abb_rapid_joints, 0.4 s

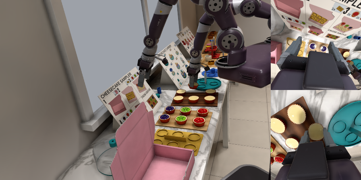R joints -29 59 15 84 -4 13 9, 468 36 75, 14 6 -99, 41 -91 0, 49. L joints 38 18 24 108 2 10 -2, 396 449 261, 27 20 -94, 61 -79 0, 94. Torso joints 823. Base. Camera -563 995 686, 82 -42 -39, -51 -84 -17
T_ROB_R: MoveAbsJ [-29.2,59.5,14.8,84.4,-3.8,12.8,8.8], vmax, fine, tool0;
T_ROB_R: g_MoveTo 48.6;
T_ROB_L: MoveAbsJ [37.8,18.1,24.4,107.5,1.6,10.3,-1.7], vmax, fine, tool0;
T_ROB_L: g_MoveTo 94.0;
Set_torso [822.5];
Set_base [0.0,0.0,0.0];

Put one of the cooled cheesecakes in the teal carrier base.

T_ROB_R: MoveAbsJ [-21.3,61.8,12.2,78.2,-6.9,19.4,21.2], vmax, fine, tool0;
T_ROB_R: g_MoveTo 47.8;
T_ROB_L: MoveAbsJ [37.9,18.0,24.5,107.6,1.7,10.3,-1.9], vmax, fine, tool0;
Set_base [0.0,-0.1,0.0];
